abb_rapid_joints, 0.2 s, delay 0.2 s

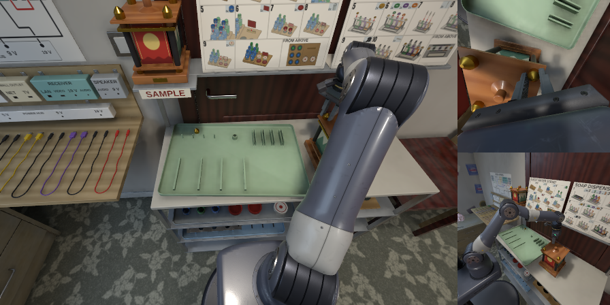R joints 27 46 53 0 81 -148, 571 -256 194, 0 0 -100, 85 52 1, 24. Torso joints 492. Base. Camera 17 148 691, 62 -3 -78, -6 -100 0
MoveAbsJ [26.8,46.3,52.7,0.4,80.8,-148.5], vmax, fine, tool0;
g_MoveTo 24.2;
Set_torso [491.8];
Set_base [0.0,0.0,0.0];

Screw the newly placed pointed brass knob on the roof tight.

MoveAbsJ [26.6,46.2,52.8,0.0,80.7,-119.1], vmax, fine, tool0;
g_MoveTo 0.0;
Set_base [-0.1,-0.1,0.0];
